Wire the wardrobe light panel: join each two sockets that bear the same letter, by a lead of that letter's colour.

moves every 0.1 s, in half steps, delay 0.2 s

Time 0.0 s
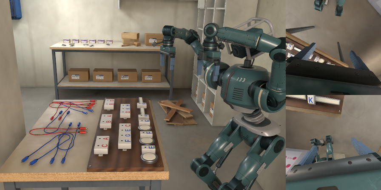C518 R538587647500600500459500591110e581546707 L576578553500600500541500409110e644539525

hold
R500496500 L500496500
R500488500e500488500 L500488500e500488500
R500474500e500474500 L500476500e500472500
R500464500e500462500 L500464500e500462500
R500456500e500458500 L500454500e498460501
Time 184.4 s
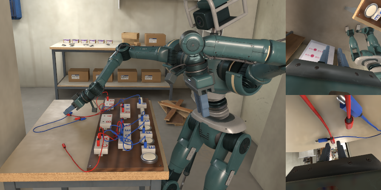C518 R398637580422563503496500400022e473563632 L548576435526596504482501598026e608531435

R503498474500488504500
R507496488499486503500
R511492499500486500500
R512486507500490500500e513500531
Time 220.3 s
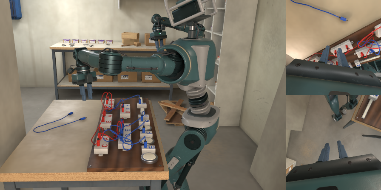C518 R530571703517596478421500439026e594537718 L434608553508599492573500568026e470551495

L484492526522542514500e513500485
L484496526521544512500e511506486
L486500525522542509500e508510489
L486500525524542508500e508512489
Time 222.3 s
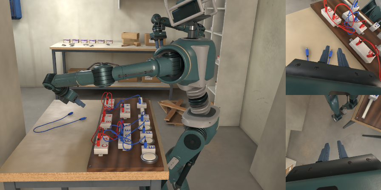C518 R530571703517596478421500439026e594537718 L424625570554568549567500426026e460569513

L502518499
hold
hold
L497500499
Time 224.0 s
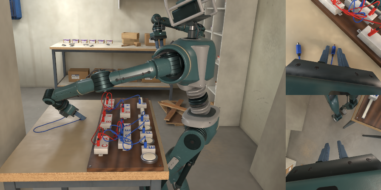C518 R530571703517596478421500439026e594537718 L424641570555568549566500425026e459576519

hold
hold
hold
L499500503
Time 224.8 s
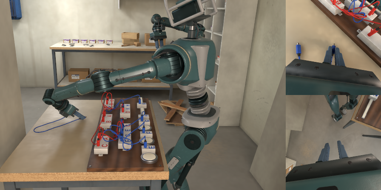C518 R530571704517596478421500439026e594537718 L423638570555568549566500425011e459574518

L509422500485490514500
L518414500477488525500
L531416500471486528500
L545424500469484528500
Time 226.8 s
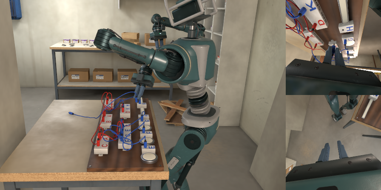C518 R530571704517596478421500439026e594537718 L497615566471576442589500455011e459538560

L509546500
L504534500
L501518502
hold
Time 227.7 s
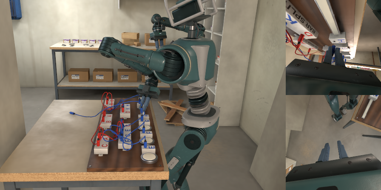C518 R530571703517596478421500439026e594537718 L500626566470573439590500456011e459547570

L498510501
L500510500
L500510500
L500510500
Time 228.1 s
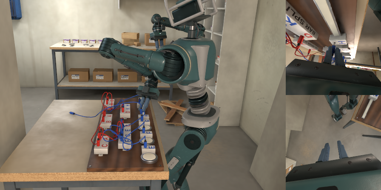C518 R530571703517596478421500439026e594537718 L500628566470573439590500456011e459549570

L500512500
L500514500
L500516500
L500518500
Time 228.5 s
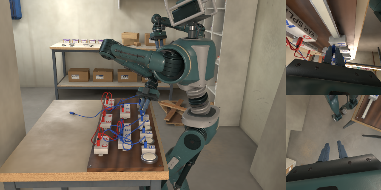C518 R531571704517596478421500439026e594537718 L500629566469572438589500455011e459550571

L500520500
L500518500
hold
hold
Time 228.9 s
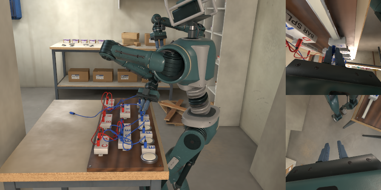C518 R531571704517596478421500439026e594537718 L500630566468571437589500455011e460551572

hold
L500508500504500498500
L501502502500500500515
hold
L500500500
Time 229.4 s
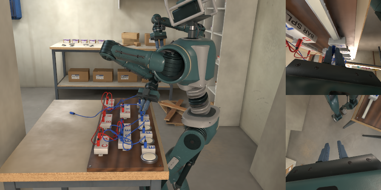C518 R530571703517596478421500439026e594537718 L500630566468571437589500455012e460552573

hold
L501498502
L506492517
L507484532
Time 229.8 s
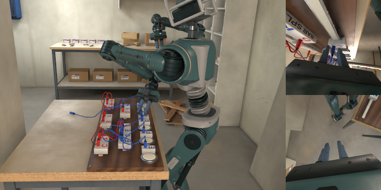C518 R530571703517596478421500439026e594537718 L500630566468571437589500455026e460551573

L497468544502498499500
L481454547505494497500
L457446539514484493500
L435446527526474489500
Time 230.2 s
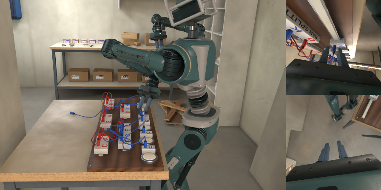C518 R530571704517596478421500439026e594537718 L500625574470572438590500456026e461546573

L427454518533468490500
L426462512536466491500
L423470511535466494500
L421476512536466496500e510500390
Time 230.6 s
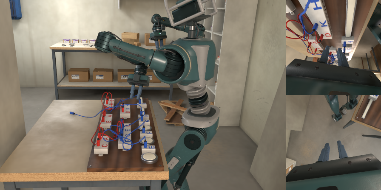C518 R530571703517596478421500439026e594537718 L486614580487586450597500476026e457538544

L419480511537466497500e516504401
L419484511537466502500
L419488511536464505500
L419490511537464506500
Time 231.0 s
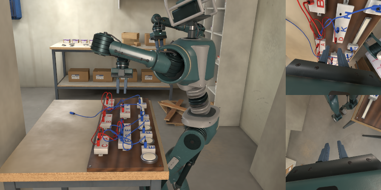C518 R530571703517596478421500439026e594537718 L468608582501597474600500503026e459539521

L418492509538466508500
L419494507537466511500
L419496509534464514500
L418498509532464515500e516514465
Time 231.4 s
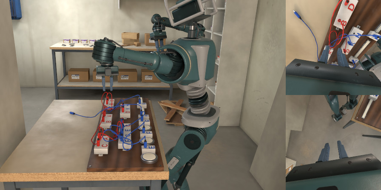C518 R530571703517596478421500439026e594537718 L450606584499600503595500530026e464545508

L418502509533466517500e516512470
L419504507532466520500
L420506506531464523500
L421510508529464523500
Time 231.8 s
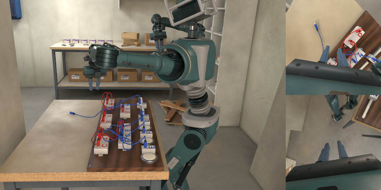C518 R530571704517596478421500439026e594537718 L432606586483595526584500555026e467548501

L426518508527464527500
L429530506525464528500
L437550504523466529500
L451568504518470527500
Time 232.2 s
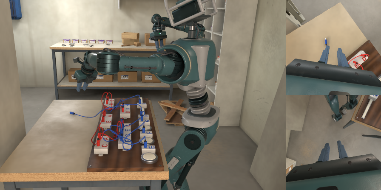C518 R530571703517596478421500439026e594537718 L413611588454581537563500578026e467553499

L471570505513480518500
L487564504508488512500e489528519
L495552503e493522512
L498538501e496518506
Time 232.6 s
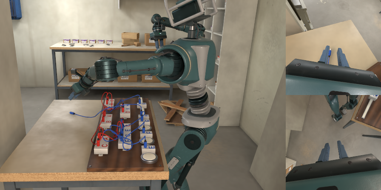C518 R530571703517596478421500439026e594537718 L405623588438569536550500587026e465561503

L500520500
hold
hold
L498514496
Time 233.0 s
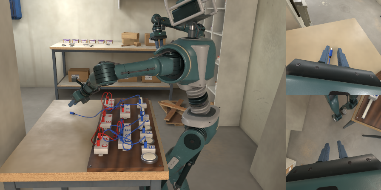C518 R530571703517596478421500439026e594537718 L405630588436568536549500587026e464564504

L497528495
L498534496
L500534500
L501532502
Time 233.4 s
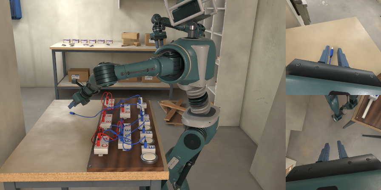C518 R530571703517596478421500439026e594537719 L404634588436568535549500587026e464566504

L500528500
L500520500
L500514500500500500481
hold
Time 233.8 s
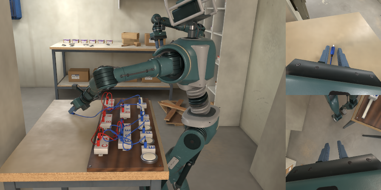C518 R530571703517596478421500439026e594537719 L404641588436568535549500587026e463570506

hold
hold
hold
hold
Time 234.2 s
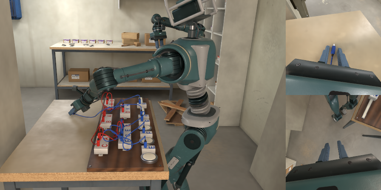C518 R530571703517596478421500439026e594537718 L404642588436568536549500587026e463570506

hold
hold
L500498500
L500482500501500497500e499484498
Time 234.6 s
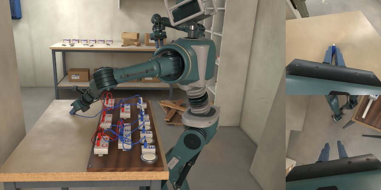C518 R530571703517596478421500439026e594537718 L404642588436568535549500587011e463570506

L500462500497500495500e498468496
L499444498495500494500e498458496
L499432498493500490500e501458493
Re500500500 L499416503493500486500e501452497
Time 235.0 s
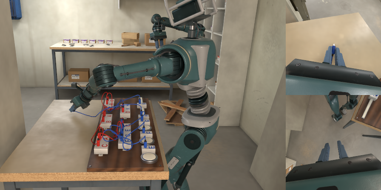C518 R530571703517596478421500439026e594537718 L404634588438571534549500587011e463564505

L505408506491504482500e501446502
L527422518483512475500
L548442530477518467500
L559452538475522463500
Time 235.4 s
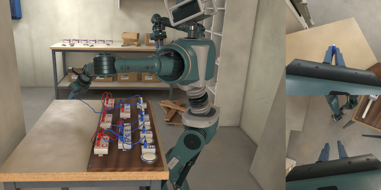C518 R530571703517596478421500439026e594537718 L407616589450581530552500585011e463553506

L562456541475524463500
L562460539474524466500
L563460538471524468500
L563460538469524469500
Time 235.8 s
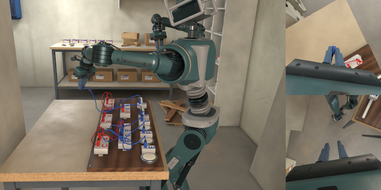C518 R530571703517596478421500439026e594537718 L420606598479596519566500575011e459545518

L567466536467524469500
L575478530466524472500
L583492524467524474500
L586500520465522475500e501488580
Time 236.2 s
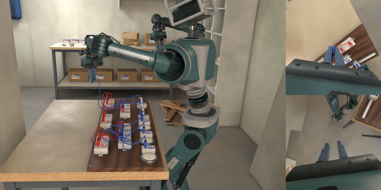C518 R530571704517596478421500439026e594537718 L435598606503600496579500561011e457539537

L588504519462522477500
L589504518461524479500
L589506518462524481500e517496590
L587512517462522481500e530482597
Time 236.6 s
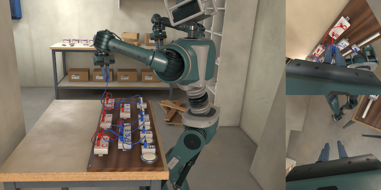C518 R530571704517596478421500439026e594537718 L455598610517592466589500545011e458538555

L579524515463520485500e534492595
L547556510473512491500e519526571
L517588503485504492500e502556546
L502600495491500495500
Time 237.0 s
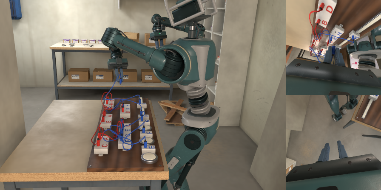C518 R531571704517596478421500439026e594537718 L471605613520578440595501532011e464539575

L504596485492500497500
L509562469
L512526452
L510506453500500500500
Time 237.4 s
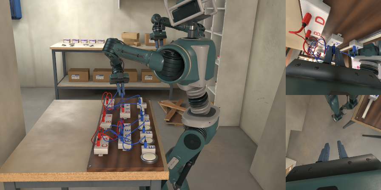C518 R530571704517596478421500439026e594537718 L473625608522573436595500532011e462550578

L507502465
L504500485
hold
hold
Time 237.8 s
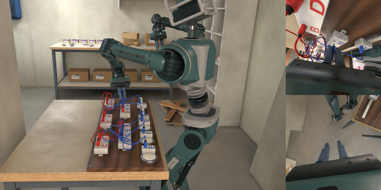C518 R530571703517596478421500439026e594537718 L474625602522573435595500532011e460549571

L500500500
L499502498
L499506498
L500510500
L500510500
L500510500
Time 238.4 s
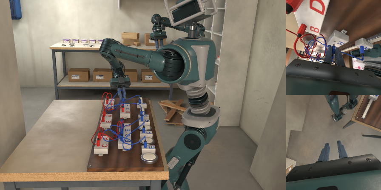C518 R530571703517596478421500439026e594537718 L474626602522573435595499532011e460550572

L500510500
L500510500
L500510500
L500510500
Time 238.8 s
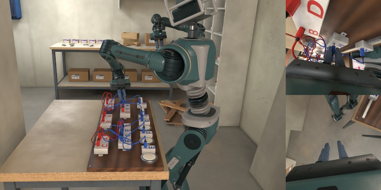C518 R530571703517596478421500439026e594537718 L474628602522573435595500532011e460551572

L500512500
L500514500
L500518500
L500520500503500501500
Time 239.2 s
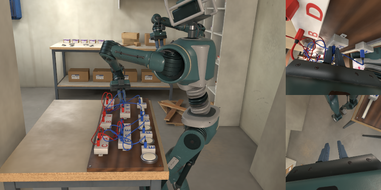C518 R531571703517596478421500439026e594537718 L474629602522572435595500532011e460552573

L500520500
hold
hold
hold
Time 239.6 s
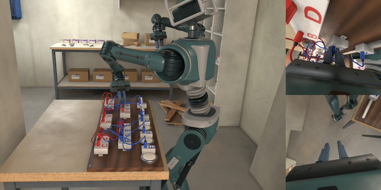C518 R531571703517596478421500439026e594537719 L474630602522572434595500532011e460553573

L500508500503500501500
L502500499502500499515
L502498499
hold
L500498500
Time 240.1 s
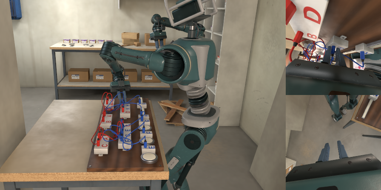C518 R530571704517596478421500439026e594537719 L474630602522572434595499531025e460553573

L497498504
L493492517
L488482530
L481462534501498502500
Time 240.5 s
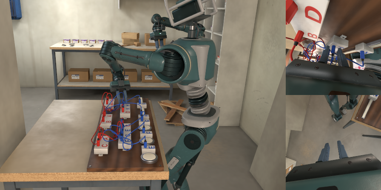C518 R530571703517596478421500439026e594537718 L473629603522572434595499532026e460552574

L478442527503496501500
L475422503508488503500e498446474
L473412478512482505500
L473414455514480506500
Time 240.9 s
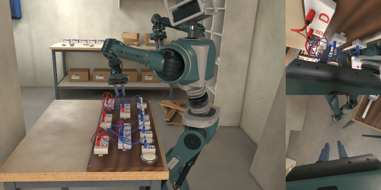C518 R530571704517596478421500439026e594537718 L469617608524575438593499536026e461546574

L473420442514478506534
L469430433512478507500
L468438427513478509500
L465444421513478509500
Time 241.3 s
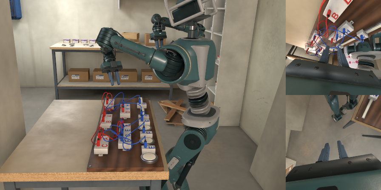C518 R530571703517596478421500439026e594537718 L461597594529583453585500552040e459533552

L465448421511480508500
L472456434508482507500e521482416
L478462451508486507500e520484437
L484468468505490506500
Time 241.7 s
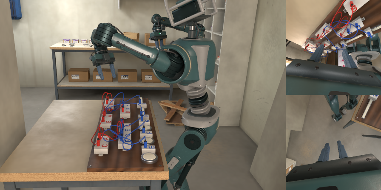C518 R530571703517596478421500439026e594537718 L455588579530588464577500564060e462528529

L488476479502494504500
L493488490
L496496497500500500500
L500500500
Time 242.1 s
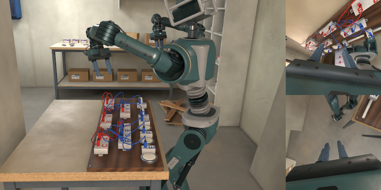C518 R530571703517596478421500439026e594537719 L452582574529590468574500568060e464526522

hold
hold
hold
hold
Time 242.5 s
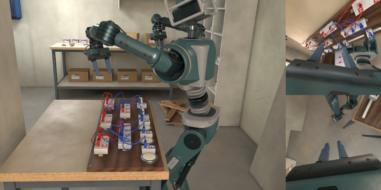C518 R530571703517596478421500439026e594537719 L452582574529590468574500568060e464526522

hold
hold
hold
hold
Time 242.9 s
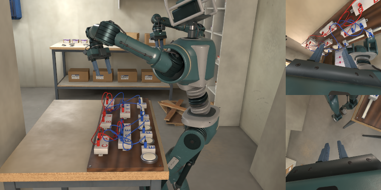C518 R530571703517596478421500439026e594537719 L452582574529590468574500568060e464526522

done
